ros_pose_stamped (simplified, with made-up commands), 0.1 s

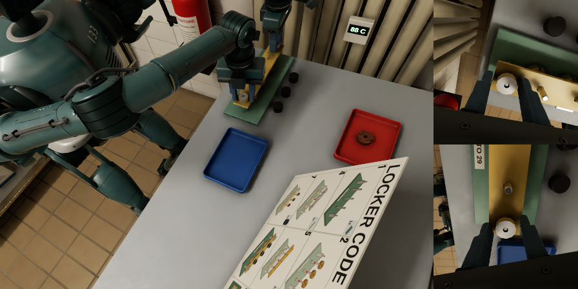R 426 173 77, 0 0 -100, 97 24 0, 36. L 434 393 76, -1 0 -100, 3 -100 0, 36. Base. Camera 650 -254 655, -33 39 -86, 89 44 -14
right_pose: {position: {x: 0.4256, y: 0.1726, z: 0.0775}, orientation: {x: 0.615, y: 0.788, z: 0.001, w: 0.001}}
right_gripper: {position: 0.0360}
left_pose: {position: {x: 0.4342, y: 0.3930, z: 0.0759}, orientation: {x: 1.000, y: 0.017, z: -0.004, w: 0.001}}
left_gripper: {position: 0.0357}
base: {forward: 0.0000, left: 0.0000, turn_left: 0.000}

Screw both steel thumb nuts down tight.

right_pose: {position: {x: 0.4260, y: 0.1724, z: 0.0774}, orientation: {x: 0.441, y: 0.898, z: 0.001, w: 0.000}}
left_pose: {position: {x: 0.4346, y: 0.3924, z: 0.0768}, orientation: {x: 0.968, y: 0.251, z: -0.003, w: 0.002}}
base: {forward: -0.0001, left: 0.0000, turn_left: 0.000}
